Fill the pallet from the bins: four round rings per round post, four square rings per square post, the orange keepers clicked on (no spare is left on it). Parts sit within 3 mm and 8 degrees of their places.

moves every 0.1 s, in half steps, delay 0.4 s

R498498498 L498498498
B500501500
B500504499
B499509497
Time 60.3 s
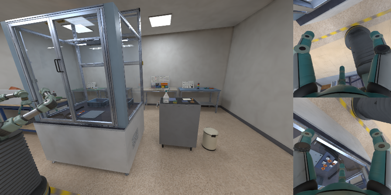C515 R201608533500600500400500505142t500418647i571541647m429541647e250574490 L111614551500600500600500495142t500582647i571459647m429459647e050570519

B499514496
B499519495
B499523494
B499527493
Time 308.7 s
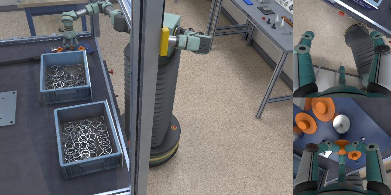C543 R369825737500600500582500558015t500485631i513507631m486508631e432756767 L505747552500600500406500535142t500582647i571459647m429459647e573702564

R524506581e521434509 Le496500499
R515502546e508440503
Re500468500
R503498502
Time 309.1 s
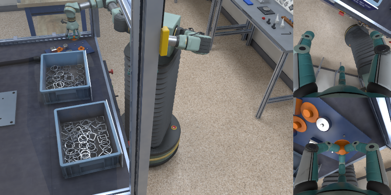C543 R374820754500600500582500558015t500485631i513507631m486508631e441749771 L505746552500600500406500535142t500582647i571459647m429459647e573702564

hold
hold
hold
hold
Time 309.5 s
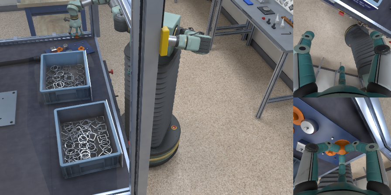C543 R375820760500600500582500558015t500485631i513507631m486508631e442742771 L505747552500600500406500535142t500582647i571459647m429459647e573701564

hold
R502518501
R502540501
R502560501
R502564501
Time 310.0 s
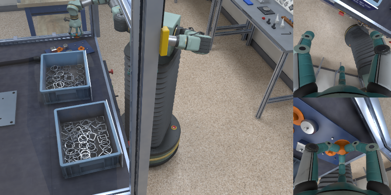C543 R375820760500600500582500558015t500485631i513507631m486508631e442742771 L505746552500600500407500535142t500582647i571459647m429459647e573701564

R503554500
R503536500
R502518501e494502498
R503508502t500508495i488493492m512493492e491492498
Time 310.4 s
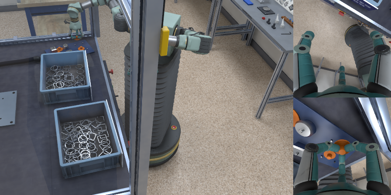C543 R375830760500600500582500558015t500485631i513507631m486508631e440748771 L505747552500600500406500535142t500582647i571459647m429459647e573701564

R502502501t500503499i496498498m504497498e490486497
Rt500499500i501500500m499500500e490484497
Rt500498500i502501500m498501500
Rt500497500i503502500m498502500e494484498
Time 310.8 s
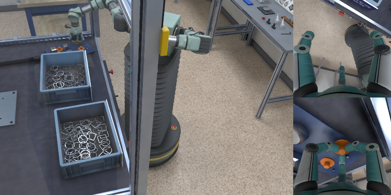C543 R375836760500600500582500558015t500485631i513507631m486507631e439750771 L505747552500600500406500535142t500582647i571459647m429459647e573702564

hold
R504494501m499501500
R503484500t500499500m499501500
R503468502t500498500m499501500
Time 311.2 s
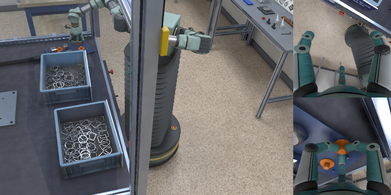C543 R375836760500600500582500558019t500483632i515508632m485508632e438747770 L505747552500600500406500535142t500582647i571459647m429459647e573701564

R502444501i501501501
R502430501
R503432500m499500501
R503448502t500500501
